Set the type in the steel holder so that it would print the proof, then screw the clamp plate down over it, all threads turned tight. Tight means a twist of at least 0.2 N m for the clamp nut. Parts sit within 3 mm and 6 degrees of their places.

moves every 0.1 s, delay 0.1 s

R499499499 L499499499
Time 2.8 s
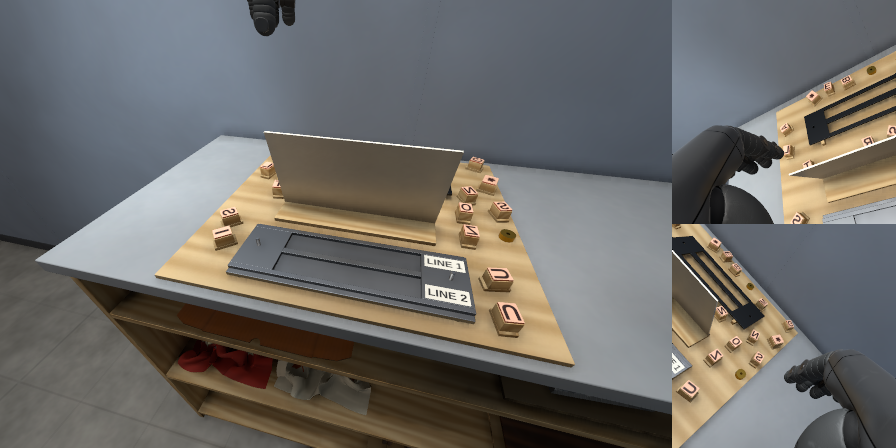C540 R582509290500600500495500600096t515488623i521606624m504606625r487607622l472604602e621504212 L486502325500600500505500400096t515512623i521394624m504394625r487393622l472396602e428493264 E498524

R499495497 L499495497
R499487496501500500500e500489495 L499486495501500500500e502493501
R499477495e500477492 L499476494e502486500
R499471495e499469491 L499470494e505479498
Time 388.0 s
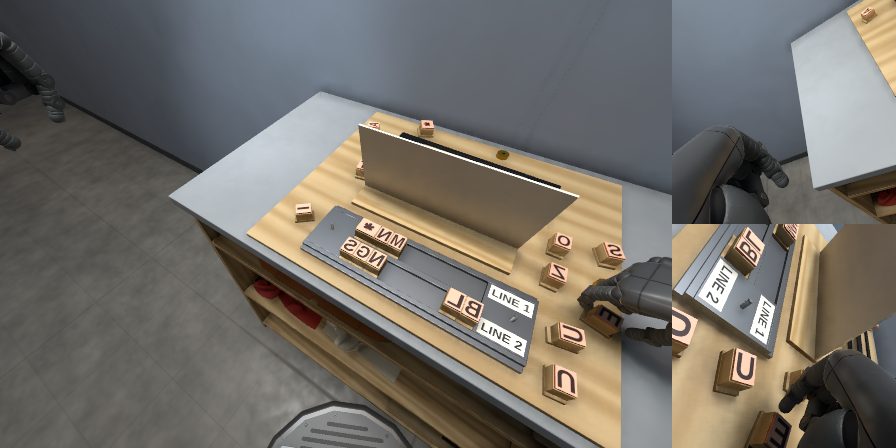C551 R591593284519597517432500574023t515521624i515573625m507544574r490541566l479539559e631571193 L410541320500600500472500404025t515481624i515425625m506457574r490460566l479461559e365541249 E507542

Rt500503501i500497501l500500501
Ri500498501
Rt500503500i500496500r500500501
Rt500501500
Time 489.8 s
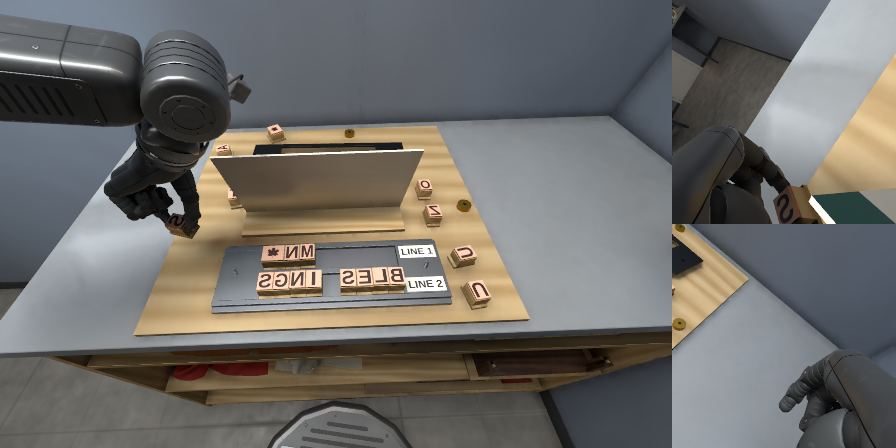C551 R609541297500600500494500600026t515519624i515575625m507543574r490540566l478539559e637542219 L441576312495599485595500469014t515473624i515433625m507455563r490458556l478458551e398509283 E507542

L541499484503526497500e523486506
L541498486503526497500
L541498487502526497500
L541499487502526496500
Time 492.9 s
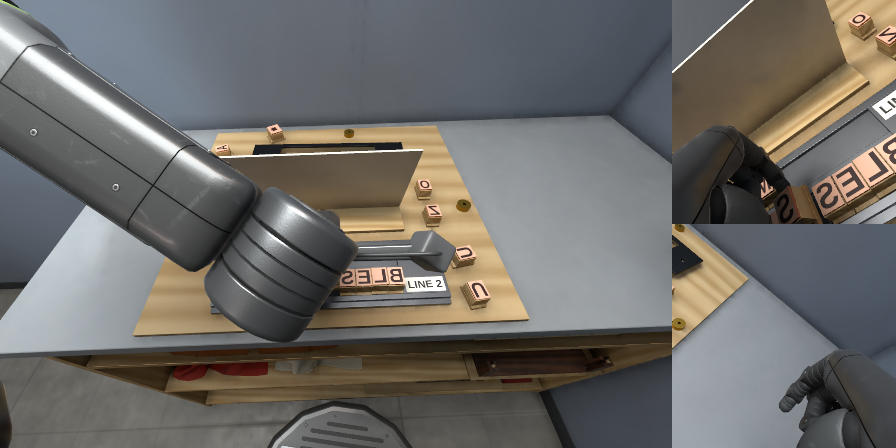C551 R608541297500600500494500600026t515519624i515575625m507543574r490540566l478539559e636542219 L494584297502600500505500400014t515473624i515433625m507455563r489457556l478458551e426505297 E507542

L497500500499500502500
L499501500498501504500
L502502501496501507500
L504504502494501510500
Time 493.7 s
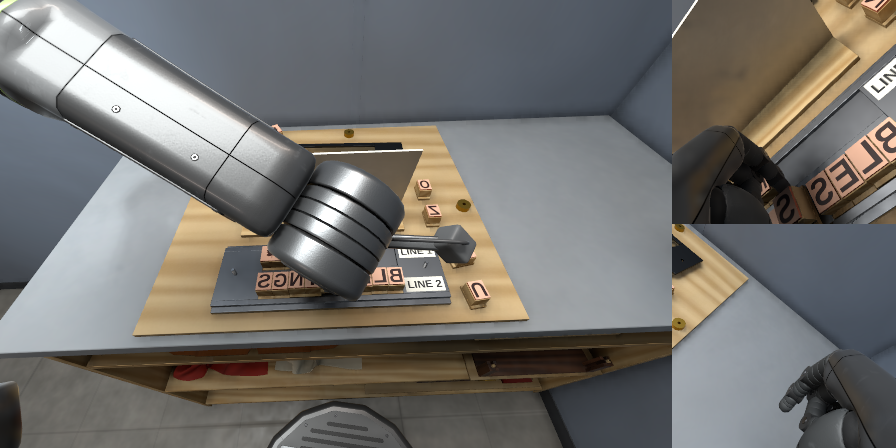C551 R608541297500600500494500600026t515519624i515575625m507543574r490540566l478539559e636542219 L495588298481597486504487401015t516474624i515434625m507455563r489457556l478458551e436507299 E507542

L501506501498500505500
L500503500
L499500501
L499499503
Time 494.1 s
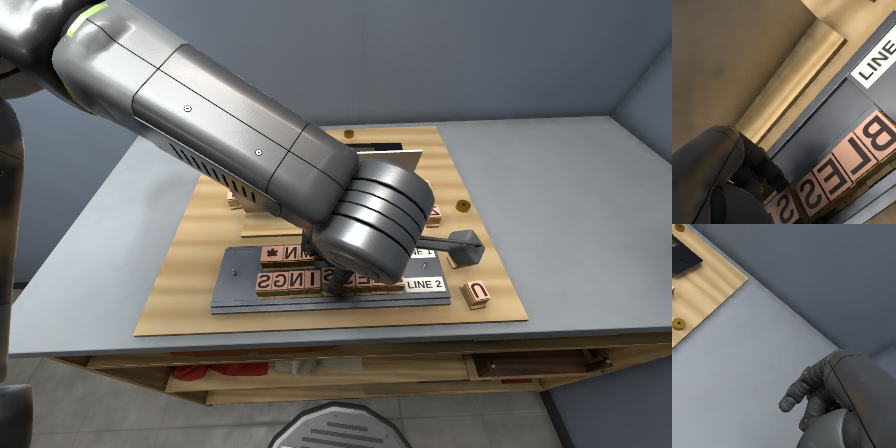C551 R608541297500600500494500600026t515519624i515575625m507543574r490540566l478539559e636542219 L496590298475595483505484401015t516474624i515434625m507455563r489457556l478458551e439507300 E507542

L499500503
hold
L499501500503500500500
L499501499505500500500
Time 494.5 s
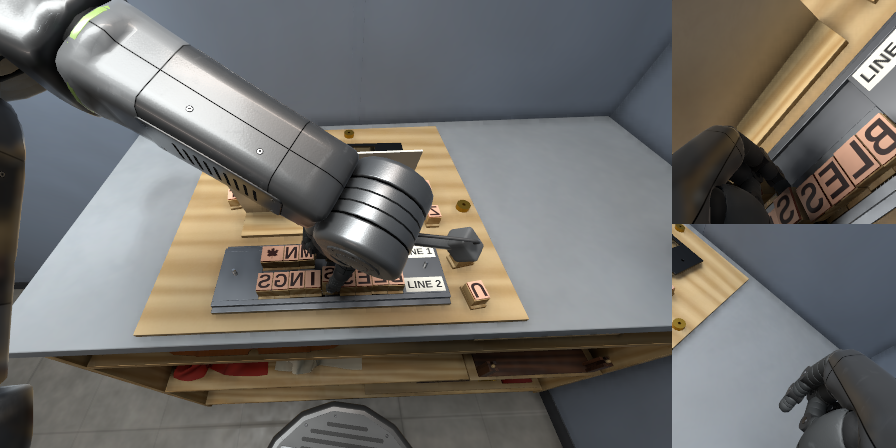C551 R608541297500600500494500600026t515519624i515575625m507543574r490540566l478539559e636542219 L496590299475595483505484401015t515474624i515434625m507455563r489457556l478458551e439508300 E507542

L499501498506500500500
L499501497506500500500t500492498i501506498
L499501497507500500500t500497500i500502500
L499500497506500500500t500501500i500499500
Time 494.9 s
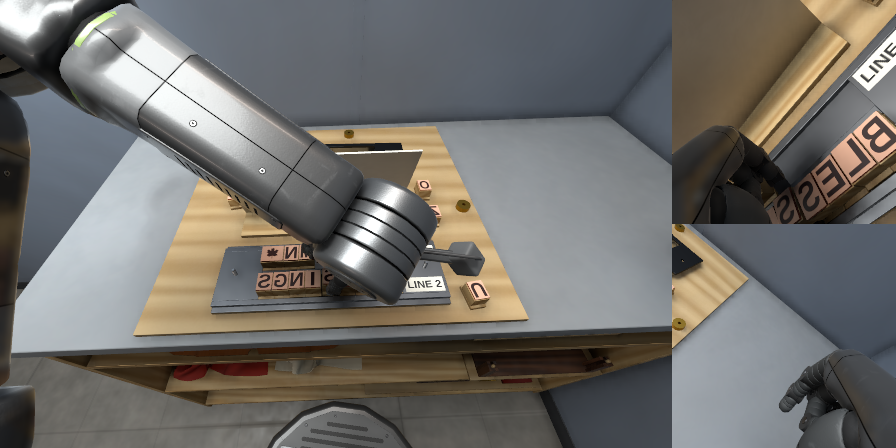C551 R608541297500600500494500600026t515519624i515575625m507543574r490540566l478539559e636542219 L496591298474596491505492400015t515474624i515434625m507455563r489457556l478458551e443506300 E507542

L499499498504500500500t500502500i500499500
Lt500502500i500499500
Lt500502500i500498500
Lt500503500i500497500
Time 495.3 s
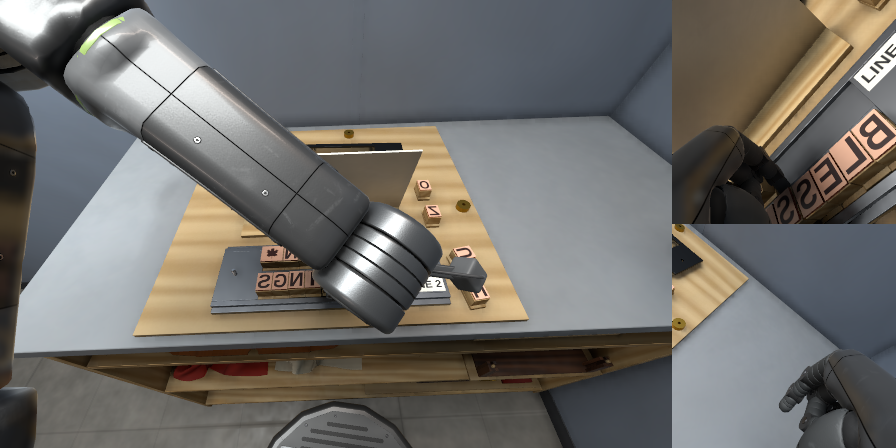C551 R608541297500600500494500600026t515519624i515575625m507543574r490540566l478539559e636542219 L496591298474597496505497400019t515477624i515432625m507455563r489457556l478458551e444505299 E507542

Li500496500m500501503r500501502l500501501
Lm500501507r500501504l501503503
L499500499i500498500m500502507l500501504
L499500498m499500506r500501506l500501503
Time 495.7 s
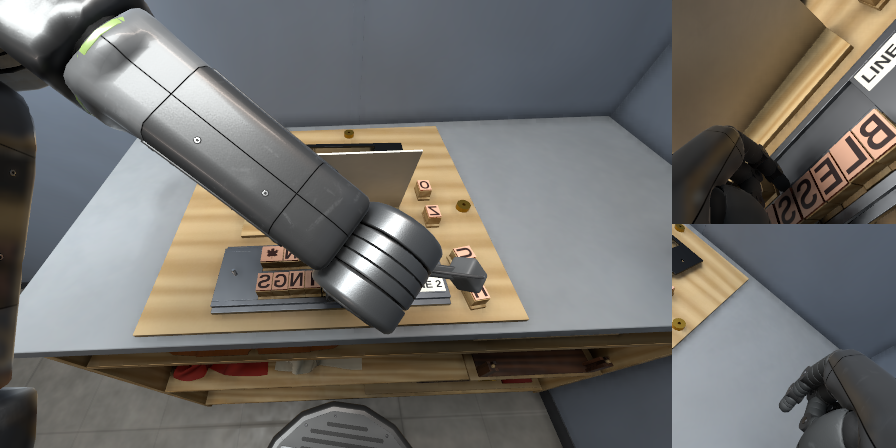C551 R608541297500600500494500600026t515519624i515575625m507543574r490540566l478539559e636542219 L496591298474597496505497400022t515479624i515428625m507456566r490458558l478460552e444505299 E507542

Li500499500m499500504l501501505
Lm500500502r500501505
Lm500500502r500500502l501500504
Lr500500502l500500502
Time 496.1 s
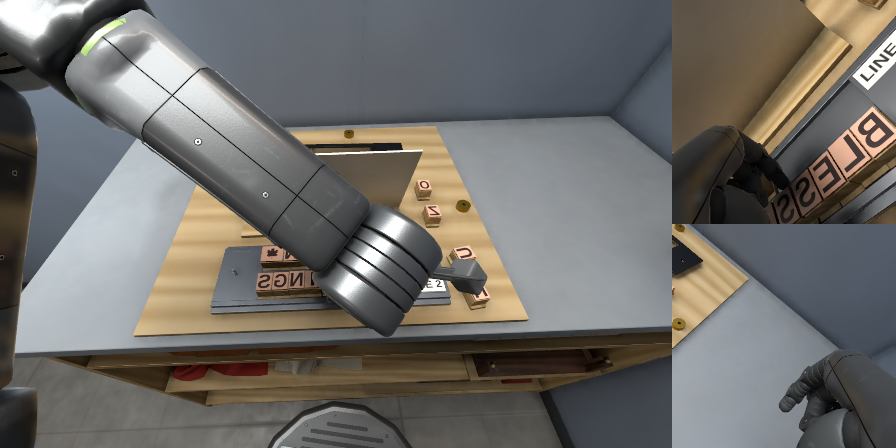C551 R608541297500600500494500600026t515519624i515575625m507543574r490540566l478539559e636542219 L496591298474597496505497400023t515480624i515427625m506457573r490460564l479461558e444506299 E507542

hold
L499494500
L499485499
L497472500500499499500t500505500i500496500
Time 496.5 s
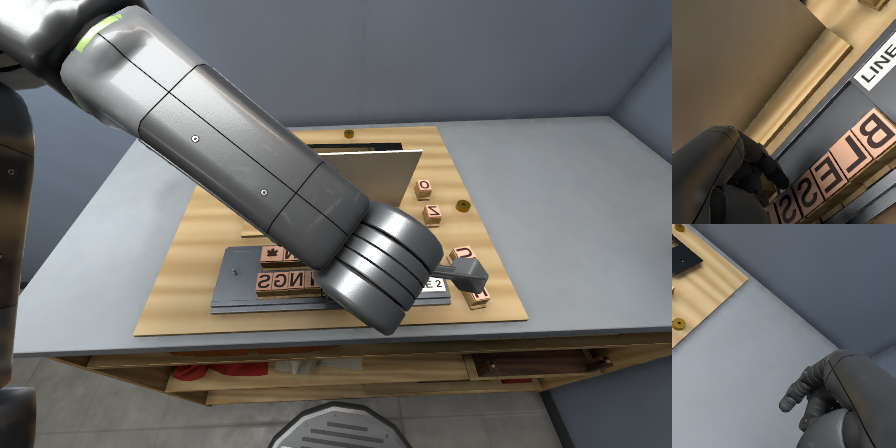C551 R608541297500600500494500600026t515519624i515575625m507543574r490540566l478539559e636542219 L496589298474597496505497400023t515480624i515427625m506457574r490460566l478461560e443504298 E507542

L494461502500497498500
L489452506500496498500e471480482
L485448509501495498500t500501500
L483448514501495497500
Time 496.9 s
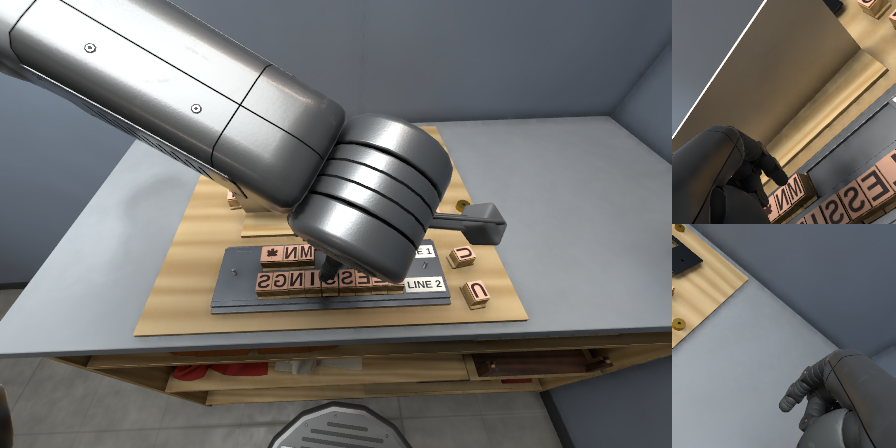C551 R608541297500600500494500600026t515519624i515575625m507543574r490540566l478539559e636542219 L492571300477597495510497401030t515484624i515423625m506457574r490460566l478461560e432497291 E507542

L482449519501495497500
L481453527500495497500
L481460535501494498500
L481470543501494498500
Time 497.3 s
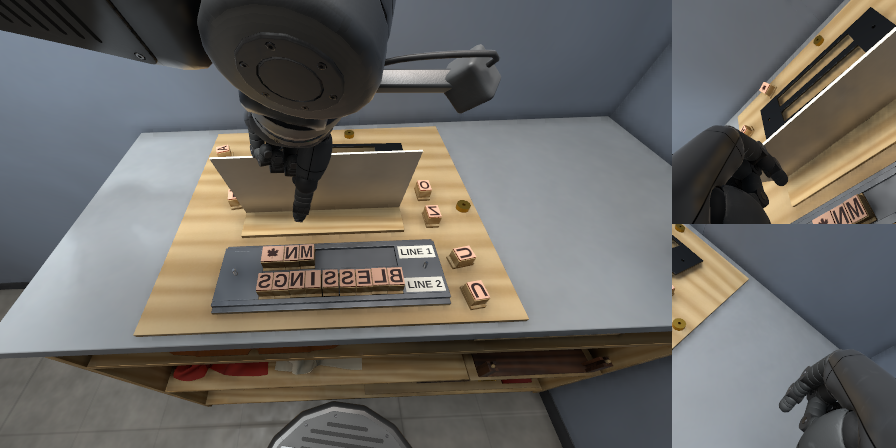C551 R608541297500600500494500600026t515519624i515575625m507543574r490540566l478539559e636542219 L486554309482598494516497401030t515484624i515423625m506457574r490460566l478461560e421496287 E507542

L482480549501495497500e487507500
L483492552501495497500
L484501554502495497500
L485509554502495497500
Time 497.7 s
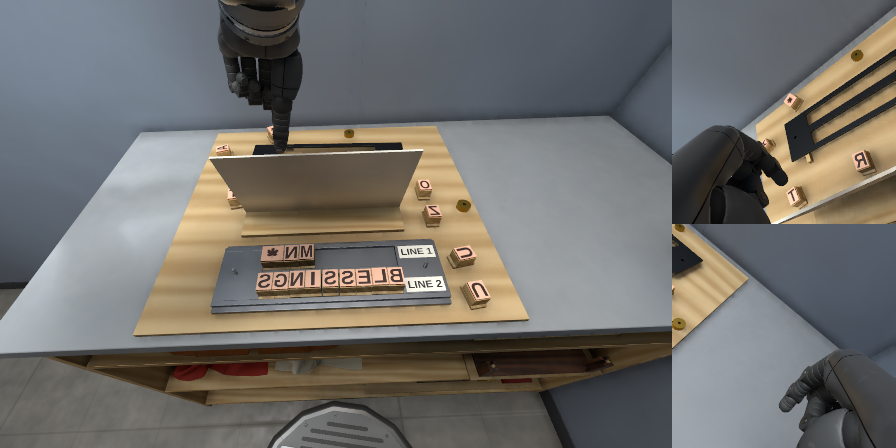C551 R608541297500600500494500600026t515519624i515575625m507543574r490540566l478539559e636542219 L479547331486599494524497403030t515484624i515423625m506457574r490460566l478461560e414500288 E507542

L486514554502495497500e500516513
L486518552502495497500e503515513
L486521551503495497500
L485523550503495497500
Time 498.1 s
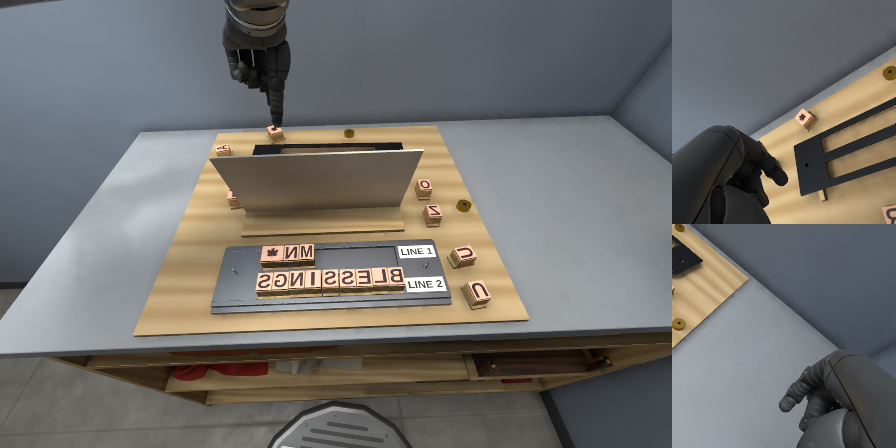C551 R608541297500600500494500600026t515519624i515575625m507543574r490540566l478539559e636542219 L473554353491599495531498405030t515484624i515423625m506457574r490460566l478461560e415507294 E507542

L485525549502495498500
L485526548502495498500
L485527548503495497500e511520515
L485527547503495497500e512519513
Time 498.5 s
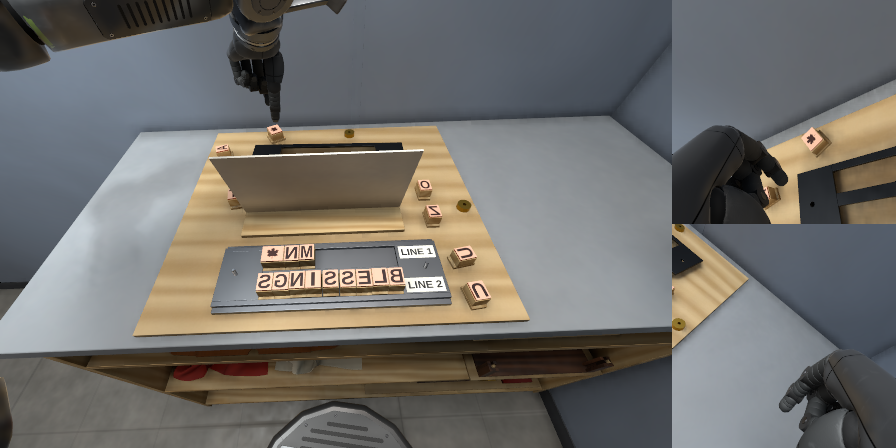C551 R608541297500600500494500600026t515519624i515575625m507543574r490540566l478539559e636542219 L466564374494600496538499408030t515484624i515423625m506457574r490460566l478461560e418516300 E507542

L484528546503495497500
L484528544503495497500
L484529542502496497500
L487526535502496497500
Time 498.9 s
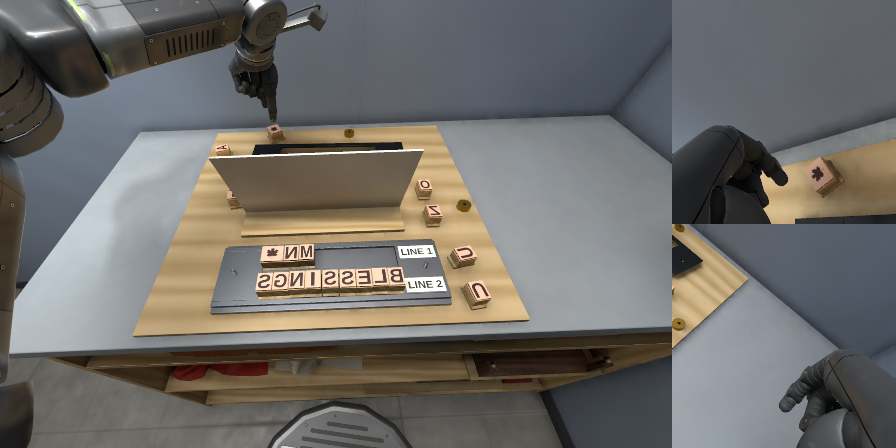C551 R608541297500600500494500600026t515519624i515575625m507543574r490540566l478539559e636542219 L459576392498600498545499411030t515484624i515423625m506457574r490460566l478461560e424526306 E507542

L491521525502497498500
L495514514
hold
hold
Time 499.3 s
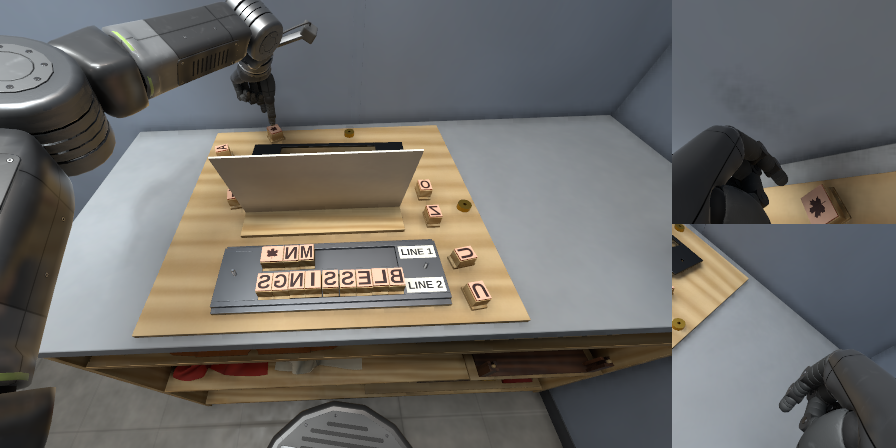C551 R608541297500600500494500600026t515519624i515575625m507543574r490540566l478539559e636542219 L456582400500600499547499412030t515484624i515423625m506457574r490460566l478461560e428531308 E507542

hold
hold
L501508502501499500500
L502516503501498500500
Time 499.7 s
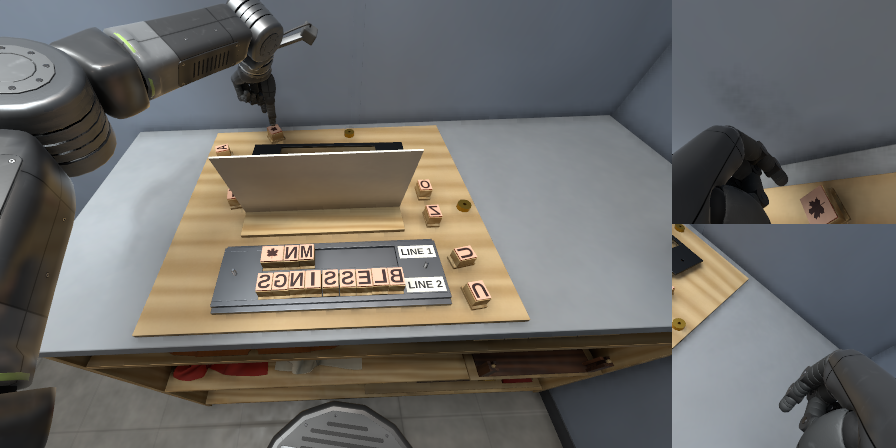C551 R608541297500600500494500600026t515519624i515575625m507543574r490540566l478539559e636542219 L457582400500600500547500412030t515484624i515423625m506457574r490460566l478461560e428532309 E507542

L503520503
L502518502e507508504
L501515501e505506502
L499510500t500497500i500503500e502505501
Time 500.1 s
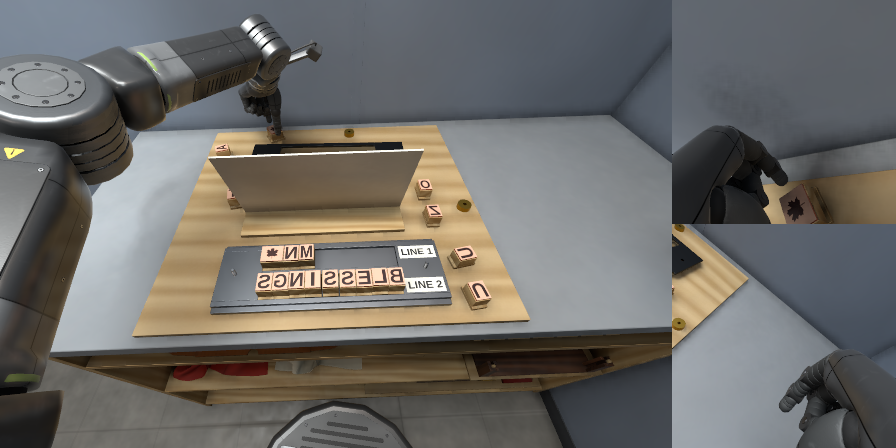C551 R608541297500600500494500600026t515519624i515575625m507543574r490540566l478539559e636542219 L458591401500600500549500413030t515484624i515423625m506457574r490460566l478461560e431536310 E507542

L499506499t500496500r500500499e502504502
L498503499t501492499i501508499m500500498r500500497l501499498
L499501499t500496500i500504500m500500501r501500500l501500500
L499500499t500497500i500504500m500500501r500500501
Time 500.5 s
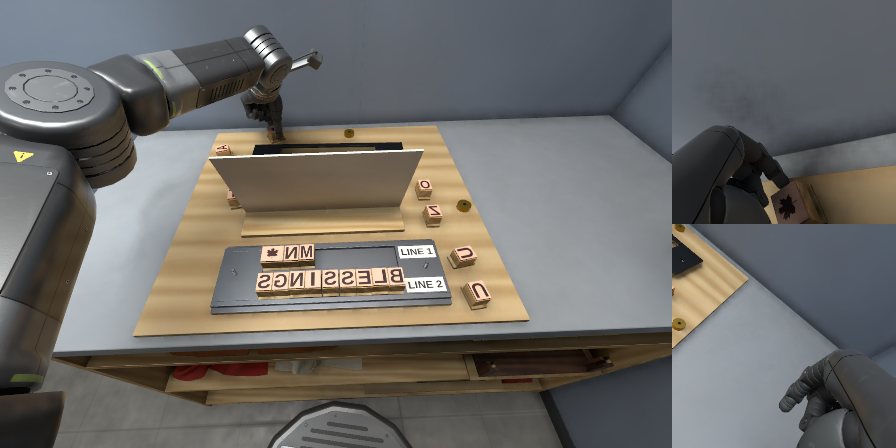C551 R608541297500600500494500600026t515519624i515575625m507543574r490540566l478539559e636542219 L458593401500600500549500413021t515478624i516428625m506457573r490460565l479461558e431537310 E507542

Lt500501500i500499500l500500501
Lt500497499i500504499m500500499r500500499
Lt501492499i501508499m500500497r500500497l500500498
Lt501489498i501511498
Lm500500497r500500497l501500497
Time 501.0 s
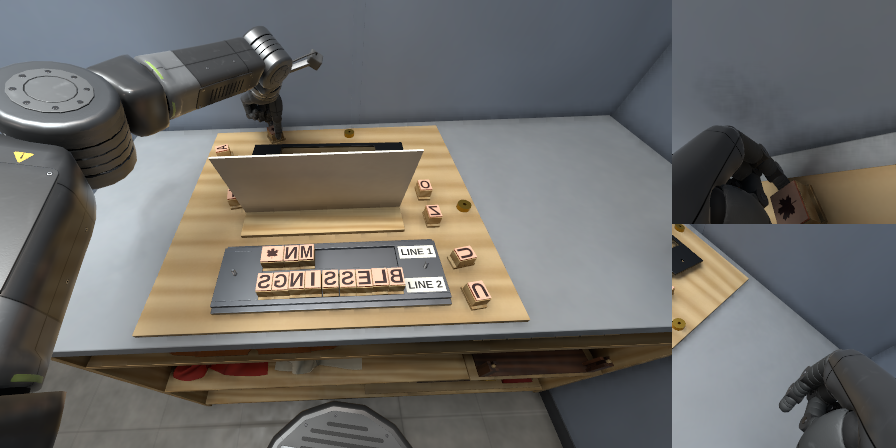C551 R608541297500600500494500600026t515519624i515575625m507543574r490540566l478539559e636542219 L458593401500600500549500413019t515477624i516430625m506457572r490460564l479461558e431537310 E507542

Lt501489498i501510498m500500497r500500497
L499497499t500490498m500500497l501499497
L499494499m500500497r500500497
L499487499
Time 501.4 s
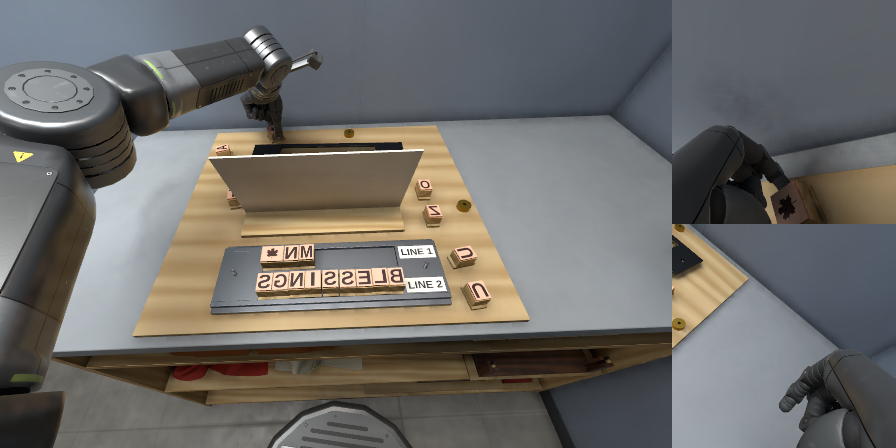C551 R608541297500600500494500600026t515519624i515575625m507543574r490540566l478539559e636542219 L458593401500600500549500413018t515477624i516430625m506457568r490460560l479460555e431537310 E507542

L499479499m500500497r500499497l500500498
L498472497500504499500
L497469494500510499500t501490498m500500497r500499498l500500498
L493473485499517500500
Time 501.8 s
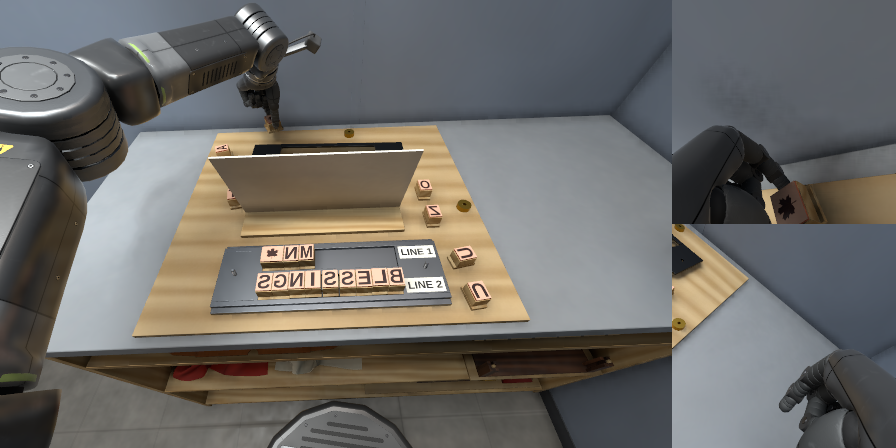C551 R608541297500600500494500600026t515519624i515575625m507543574r490540566l478539559e636542219 L458584401500600500545500411018t515477624i516430625m506457565r490459558l479460553e430534309 E507542

L491478475500523500500e456484484
L489484468500526500500m500499499r499499499l500499499e449487479
L487489465500527500500e449494478
L488494465500527499500e454502477
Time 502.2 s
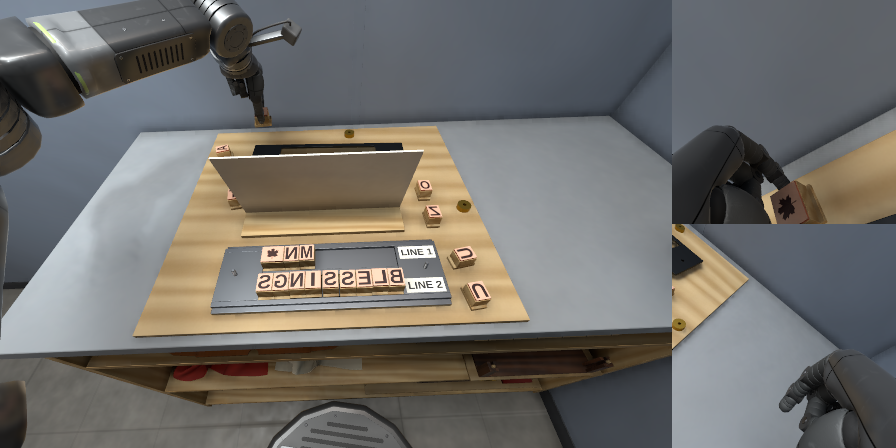C551 R608541297500600500494500600026t515519624i515575625m507543574r490540566l478539559e637542219 L454576389499600500509500400019t515477624i516430625m506456563r490458556l478459551e409528301 E507542

L488495465500527499500e457505476
L488496465499527500500e461507475
L487497465499527500500
L487498464499527500500
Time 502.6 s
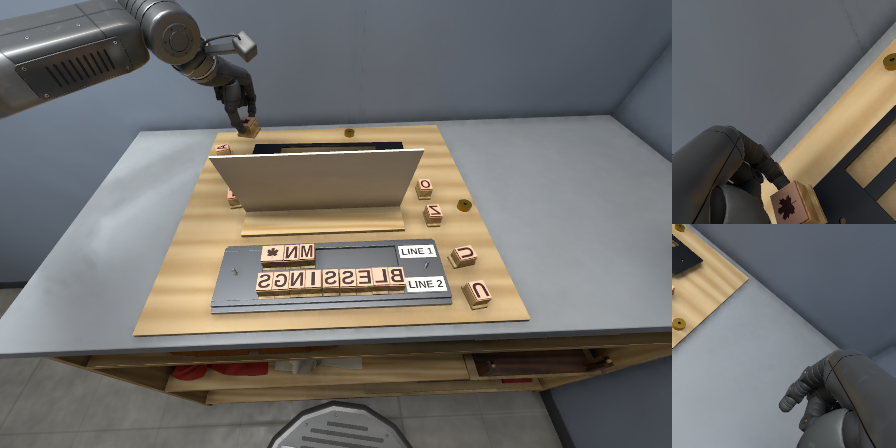C551 R609541297500600500494500600026t515519624i515575625m507543574r490540566l478539559e637542219 L450575377500600500476500403019t515477624i516430625m506456563r490458556l478459551e396529293 E507542

L487500464499527500500
L488500465499527499500
L488500465499527499500
L487499464500527500500
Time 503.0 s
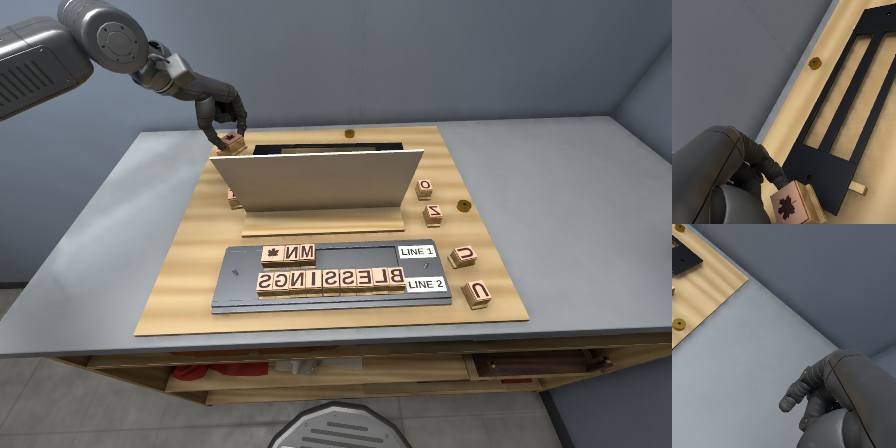C551 R609541297500600500494500600026t515519624i515575625m507543574r490540566l478539559e637542219 L445575362500600500441500419019t515477624i516430625m506456563r490458556l478459551e384534283 E507542

L487499464500526500500e482508480
L488500464499527500500e486507482
L488501465499527500500e488508484
L488503465499527500500e489509485
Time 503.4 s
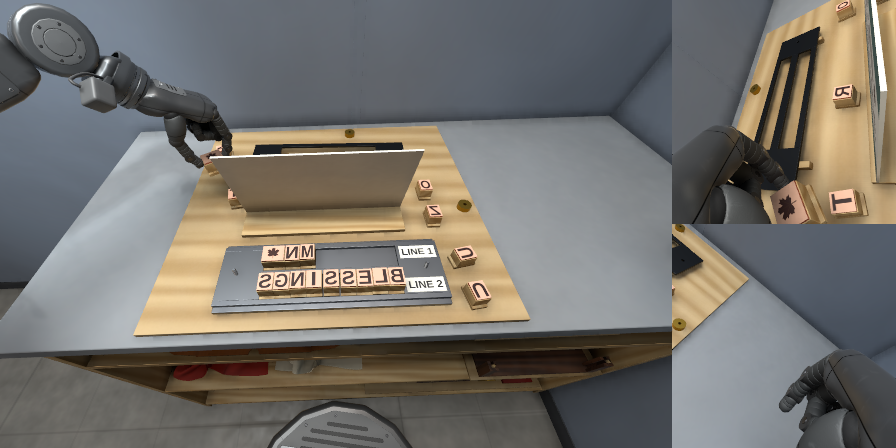C551 R609541297500600500494500600026t515519624i515575625m507543574r490540566l478539559e637542219 L441575348500600501415500447019t515477624i516430625m506456563r490458556l478459551e376538275 E507542

L488505466499527500500e491508487
L489509469499526500500e494507491
L490513473499524500500
L494516482499517500500
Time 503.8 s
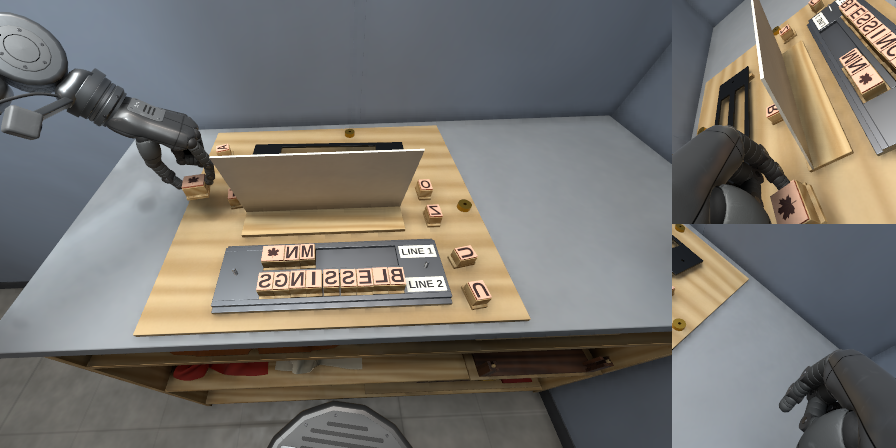C551 R609541297500600500494500600026t515519624i515575625m507543574r490540566l478539559e637542219 L436578334500600501402500482019t515477624i516430625m506456563r490458556l478459551e372542269 E507542

L497517491499510500500
L499511497499505500500
hold
hold
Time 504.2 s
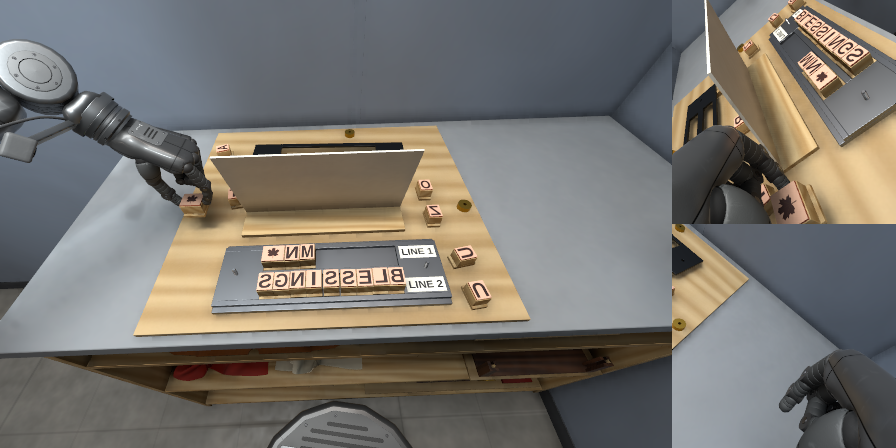C551 R609541297500600500494500600026t515519624i515575625m507543574r490540566l478539559e637542219 L435583331500600500400500496019t515477624i516430625m506456563r490458556l478459551e371544268 E507542

hold
hold
L500507500
L500515500
L500520499500499501500
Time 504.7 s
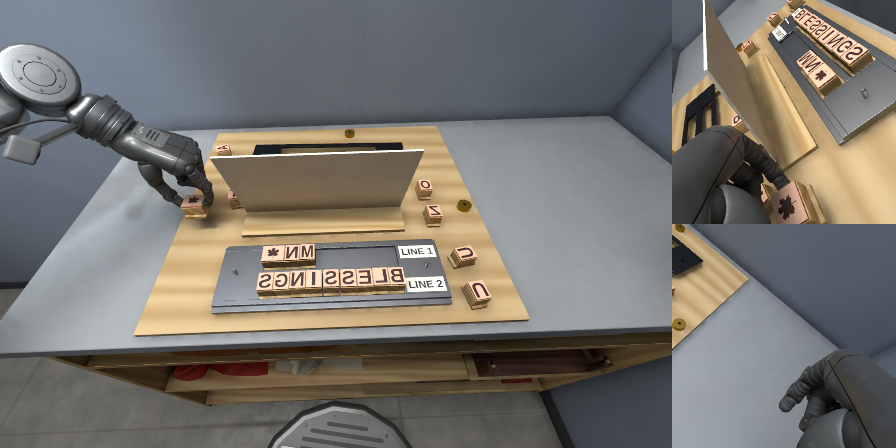C551 R609541297500600500494500600026t515519624i515575625m507543574r490540566l478539559e637542219 L435585331500600500400500495019t515477624i516430625m506456563r490458556l478459551e372544268 E507542

L500518499
L500514499
L500508500
L500505500
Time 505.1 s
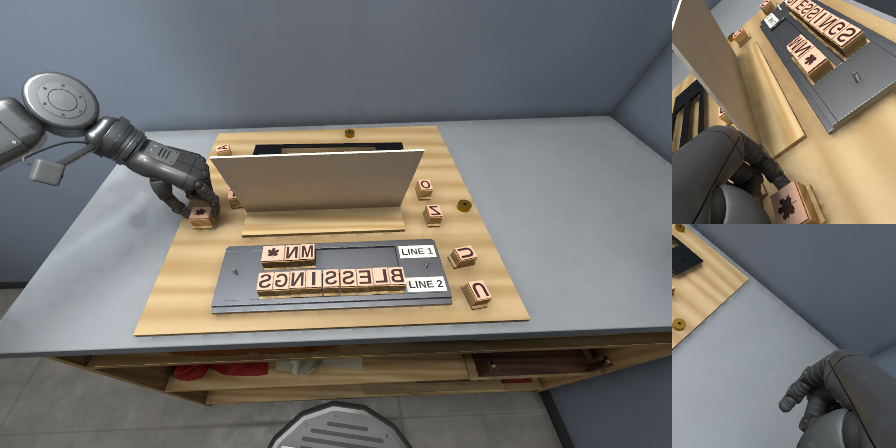C551 R609541297500600500494500600026t515519624i515575625m507543574r490540566l478539559e637542219 L435592331500600500400499495019t515477624i516430625m506456563r490458556l478459551e371546268 E507542

Lt502492499i501508499r500499499l500499500
Lt500497500i500503500r500499500
Lt500501500i500499500r500501500l500501500
Li500499500r500501500l500501500
Lt500502500i500498500
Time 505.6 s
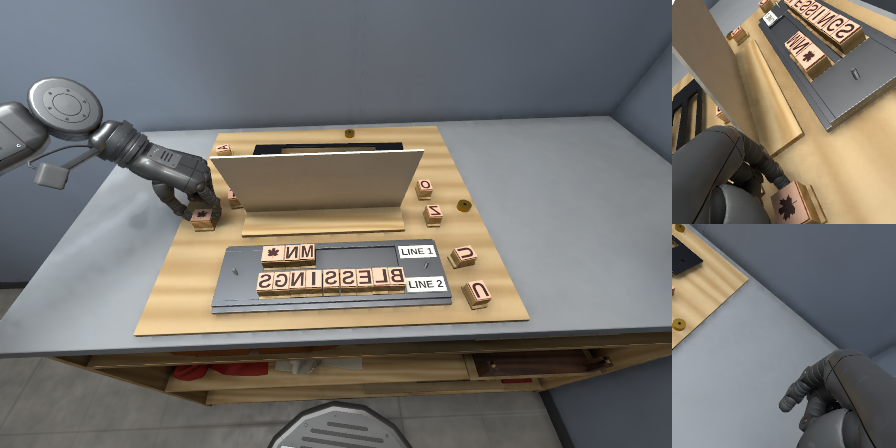C551 R609541297500600500494500600026t515519624i515575625m507543574r490540566l478539559e637542219 L435593331500600500400499495021t515478624i515429625m506456563r490458556l478459551e371547268 E507542

Lt500502500i500498500
Lt500505500i500495500m500500502r500500502l501500501
Lm500501506r500501504l501502503
Li500497500m500502507l501501505
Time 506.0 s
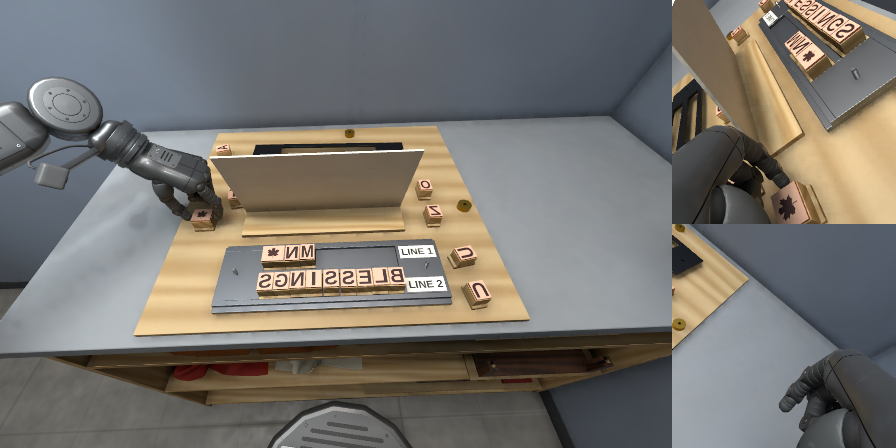C551 R609541297500600500494500600026t515519624i515575625m507543574r490540566l478539559e637542219 L435593331500600500400499495027t515482624i515424626m506456565r490459558l478460553e371547268 E507542

Lt500502500m500501507r500501506
L499500499i500499500m500500505l500500502
Lr500500504l500500502
Lm500499502r500500502
